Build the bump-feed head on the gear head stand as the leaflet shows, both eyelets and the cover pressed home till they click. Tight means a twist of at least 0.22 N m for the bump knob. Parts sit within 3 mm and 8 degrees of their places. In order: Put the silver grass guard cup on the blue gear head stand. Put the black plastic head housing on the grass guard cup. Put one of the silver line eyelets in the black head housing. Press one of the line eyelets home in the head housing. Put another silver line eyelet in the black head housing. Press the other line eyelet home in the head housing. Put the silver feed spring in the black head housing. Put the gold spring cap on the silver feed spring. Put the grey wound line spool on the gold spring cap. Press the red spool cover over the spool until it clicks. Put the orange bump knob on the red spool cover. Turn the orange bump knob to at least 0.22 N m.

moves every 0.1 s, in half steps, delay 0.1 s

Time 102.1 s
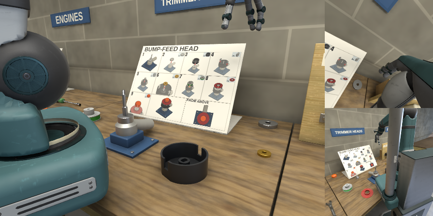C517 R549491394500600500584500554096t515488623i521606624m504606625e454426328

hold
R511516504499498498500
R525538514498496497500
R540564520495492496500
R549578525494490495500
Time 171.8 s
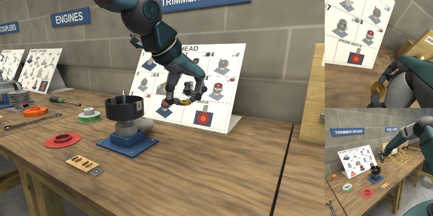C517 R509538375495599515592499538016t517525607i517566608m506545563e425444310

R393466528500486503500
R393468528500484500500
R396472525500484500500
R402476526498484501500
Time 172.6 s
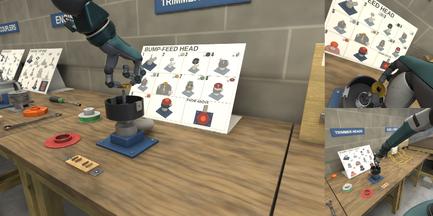C517 R473529383492599513583500555016t517525607i517566608m506545563e403432303

hold
R500500503500500500500
hold
R500500500496502505500
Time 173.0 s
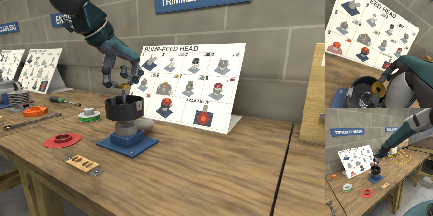C517 R472529383491599513583500556016t517525607i517566608m506545563e402432303

R503504500494504509500
R503518500496504508500
R501530502
R499538498
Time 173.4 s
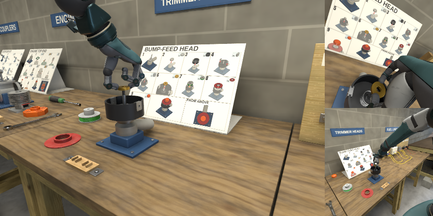C517 R472531384487599511584505554016t517525607i517566608m506545563e404433305

R500538500
R500530500499498498500
R500520500497496500500
R500510500497496500500t500505497i501494498
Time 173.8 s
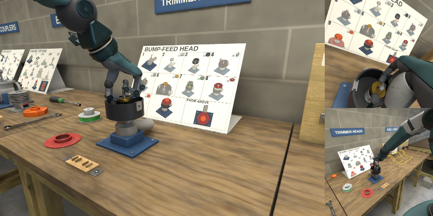C517 R472538383487599510584506554016t517525607i517566608m506545563e407434308

hold
hold
hold
Rt500502499i500497499
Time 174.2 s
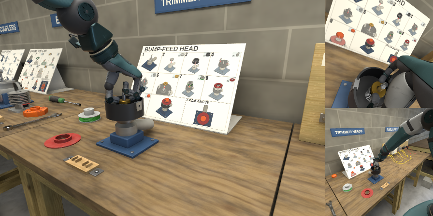C517 R472539383487599509583506555015t517525607i518566608m506545563e407435308

Rt500499500i500499500
Rt500498500i500502500
Rt500495501i500505500
hold
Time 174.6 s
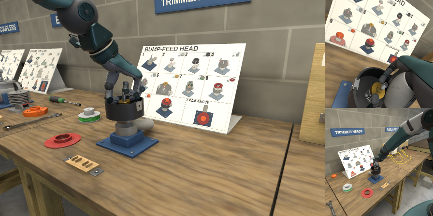C517 R472539384487599509583506555017t517524607i517567608m506545563e407435308

Rt499498500i499504500m500499505
hold
Ri499503500
R502490499m500500502
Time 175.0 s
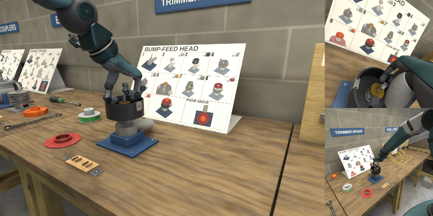C517 R472539383487599509583506555021t516521607i517571608m506544567e407435308

R502470499
R500450500m500500501
R500434500t500501499m500500503
R500442500i500499499m500500504
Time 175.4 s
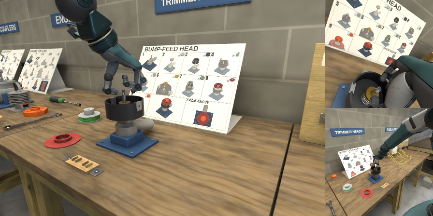C517 R472532383487599509583506555022t516521607i516573608m506544568e405433306

R500470500m500500504
R500492500i500499500m500500503
Rm500500502
R500500500
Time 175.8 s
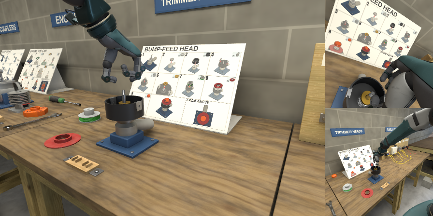C517 R472526383487599509583506555021t516522606i517572608m506544573e403432304

Rt501499501i500501502m500500501
Rt501495508i500508510m499501512
Rt503483516i501520516m499510532
Rt500473516i503527514m498538547
Rt500472509i504521507m499559539
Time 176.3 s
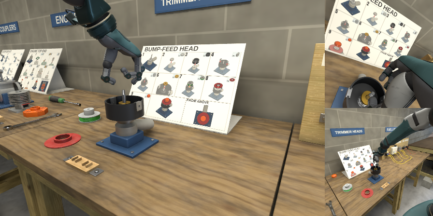C517 R472526383487599509583506555031t518517614i516581618m505544587e403432304

Rt498482502i502513500m499553520
Rt498492499i502506499m500528503
Rt498497499m500511499
hold
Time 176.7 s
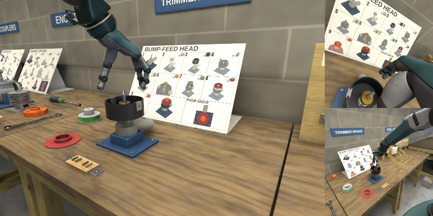C517 R472526383487599509583506555096t517489624i520604624m504602626e403432304

hold
hold
R481508522499492498500t500516501i500488501m500487500
R464518545498482497500
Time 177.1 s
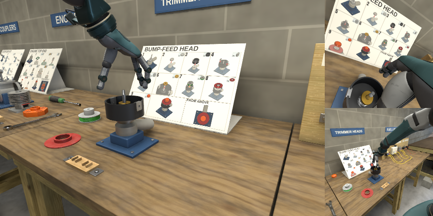C517 R472526384487599509583506556096t515488623i521606624m504606625e403432304

R448526564498476494500t500515501i500486501m500488500
R440530573499474496500t500511500i501489500m500488500
R433530578499472496500t499506500i500489500m500489500
R432530579498472494500t500505500i500496500m500495500
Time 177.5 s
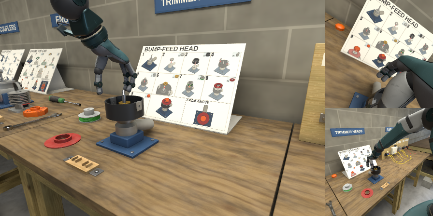C517 R461532396489599505572505569066t516507625i521588626m504589625e403434309

R432532579498472494500t499500500
R431532577500472493500t500506500i500498500m500499500
R431534577501474494500t500501500m500498500
R431534577501474494500t501506500i500496500m500497500
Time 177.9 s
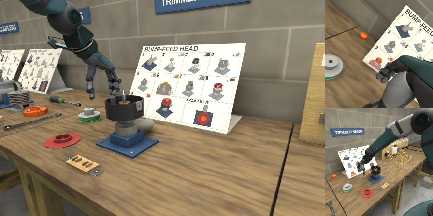C517 R448538412493600502556502583058t515511625i521584626m504585625e402438319

R432536576499474496500t500499500i500499500m500499500
R434536575501474494500
R437538573501476494500
R441538565501480494500
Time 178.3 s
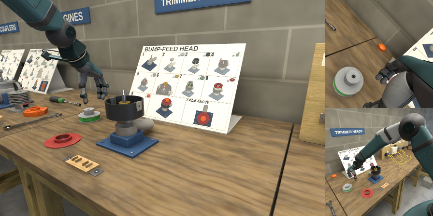C517 R435546428497600500540501591056t515512625i521582626m504583625e401444330

R455536549500484497500
R468530534500488497500
R483518518
R492506506
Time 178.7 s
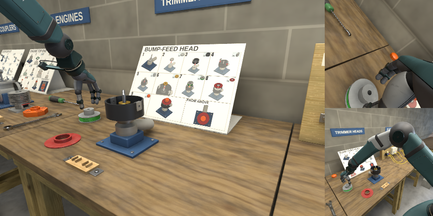C517 R427553437500600499530501595057t515511625i521582625m504583625e399451338

hold
hold
R500510500t500504500i500495500m500495500
R502520499
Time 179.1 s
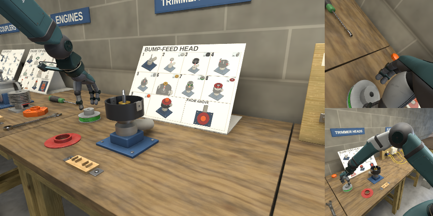C517 R426553437500600500530500595056t515511625i521582625m504583625e399451339

R502526499t500504500i500495500m500495500
R502524499t500504500i500495500m500495500
R499514498t500504500i500495500m500495500
Rt500504500i500495500m500495500
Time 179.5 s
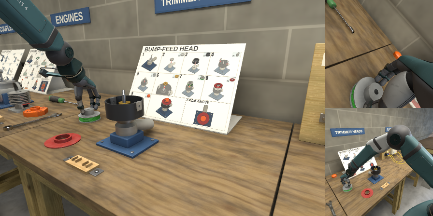C517 R427558437500600500530500595045t515516625i521576626m504576625e400453341

Rt500504500i500495500m500495500
Rt500504500i500495500m500495500
Rt500505500i500494500m500495500
Rt500505500i500494500m500495500
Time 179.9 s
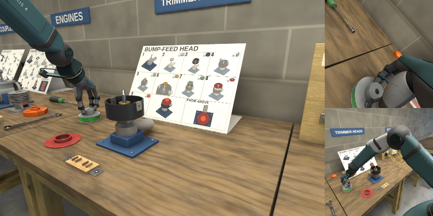C517 R426558437500600500530500595035t515520625i521570626m504570625e400454341

Rt500501500i500499500m499500500
Rt500509498i500495498m500498499
R500496500t501516496i500491497m500496498
R502478499t502521494i500487496m500494497
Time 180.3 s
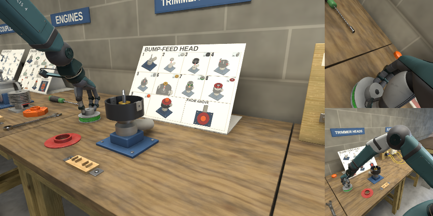C517 R426558437500600500530500595032t515522625i521568625m504569625e400454341

R507456492502502499500t502519495
R522434476502506499500t501519495i499486496m500492498
R536422458500508500500
R548422444498512501500
